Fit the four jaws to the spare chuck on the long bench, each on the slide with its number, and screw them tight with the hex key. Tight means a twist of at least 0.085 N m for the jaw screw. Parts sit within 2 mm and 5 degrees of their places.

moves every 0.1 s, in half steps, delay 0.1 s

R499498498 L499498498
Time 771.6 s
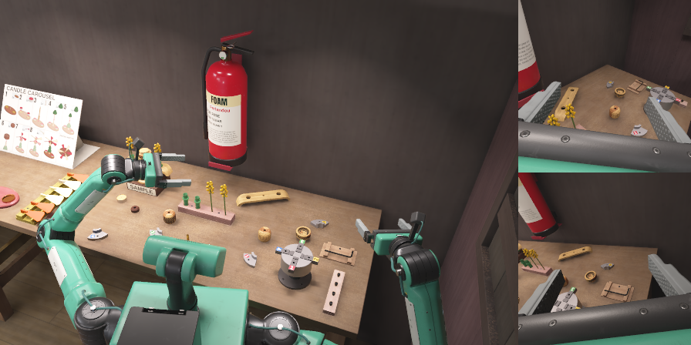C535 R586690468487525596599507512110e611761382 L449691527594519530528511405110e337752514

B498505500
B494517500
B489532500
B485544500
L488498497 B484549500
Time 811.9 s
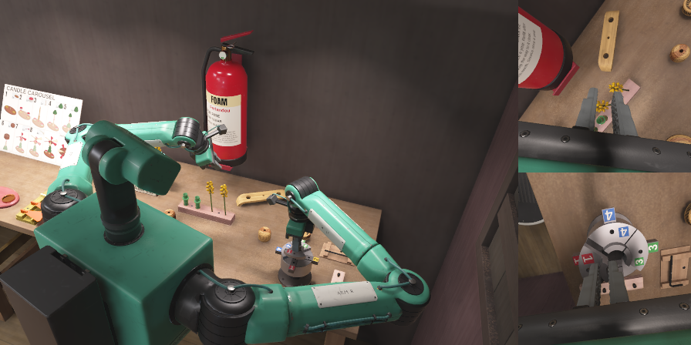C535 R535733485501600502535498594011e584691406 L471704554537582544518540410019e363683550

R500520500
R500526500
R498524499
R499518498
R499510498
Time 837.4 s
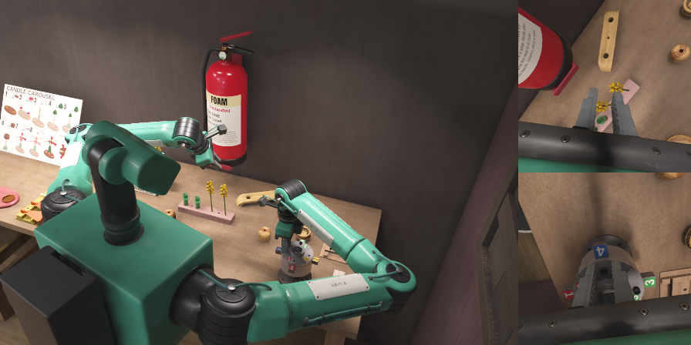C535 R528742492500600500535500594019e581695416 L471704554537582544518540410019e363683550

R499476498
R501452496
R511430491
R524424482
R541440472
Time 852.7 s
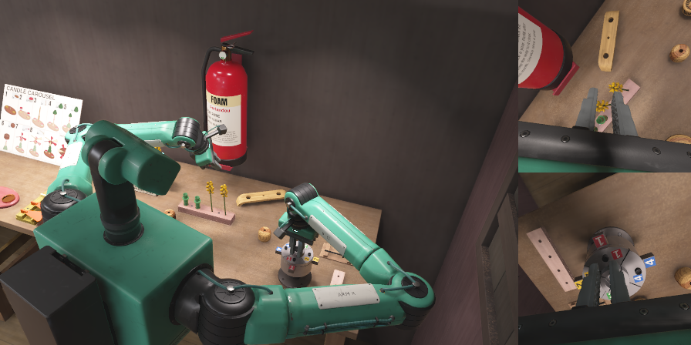C535 R536734482501600503421499562013e585688402 L471704554537582544518540410019e363683550

R528486518510568501500
R528490518510566501500
R526494518510566503500
R526496518509566505500
R524498517511566505500
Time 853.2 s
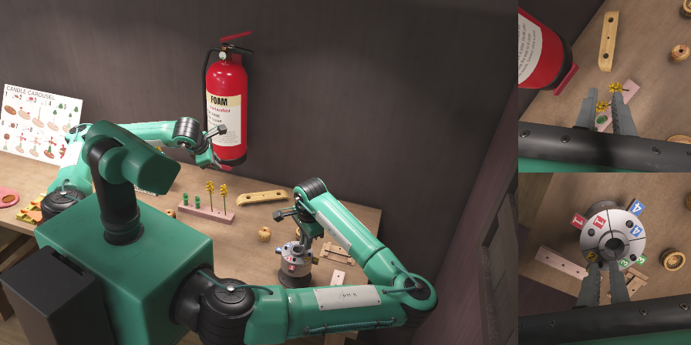C535 R543732487504599510472492596013e586689400 L471704554537582544518540410019e363683550

R524500517511568505500
R524500517511568505500
R524500517510566507500
R523502515512566508500
R523504515512566510500
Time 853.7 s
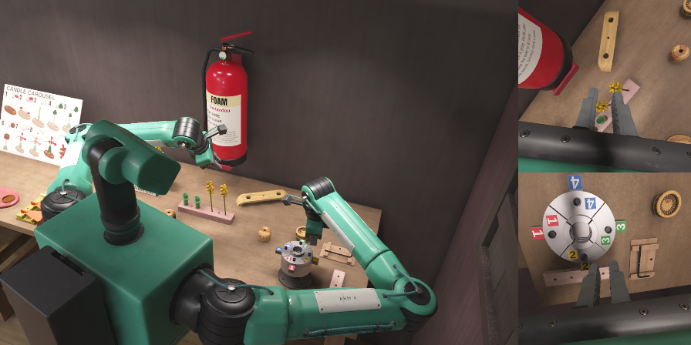C535 R550732492506599516533483593013e586692399 L471704554537582544518540410019e363683550

R523506515512566510500e499510498
R522506517514566510500e498508499
R520508516514566510500e498512499
R521508514513566512500e499514498
R521508514513564514500
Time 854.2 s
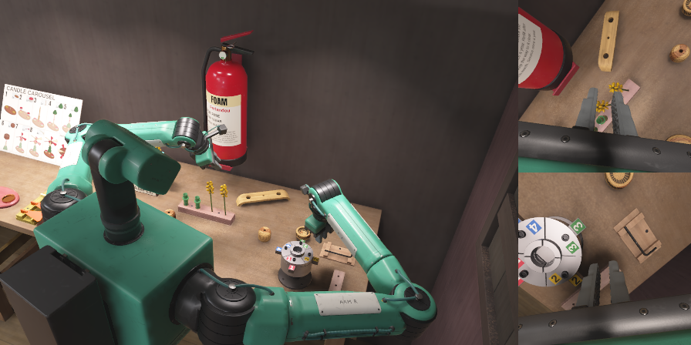C535 R556735496508597523582480554013e585695398 L471704554537582544518540410019e363683550

R521510514515564514500
R519512514515564514500
R519512514515564514500
R517514513514564516500
R517514513516564519500
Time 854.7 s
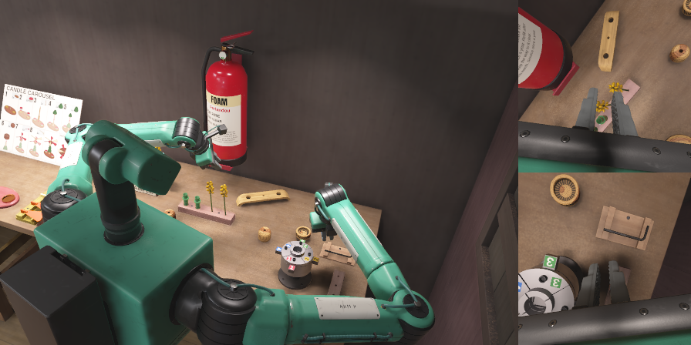C535 R562738500510595529599490496013e584700397 L471704554537582544518540410019e363683550

R517516513516564519500
R518518511516564519500
R516520511516564519500
R516520511517562519500
R514520510517562521500
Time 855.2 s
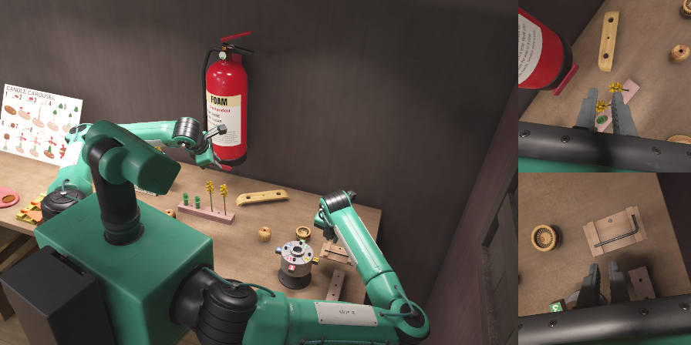C535 R567743504513593535580511441013e583706395 L471704554537582544518540410019e363683550

R514524508516562523500e492524498
R512526510516562523500e492524498
R510526509516560523500
R509528507518560526500
R509528505518560526500
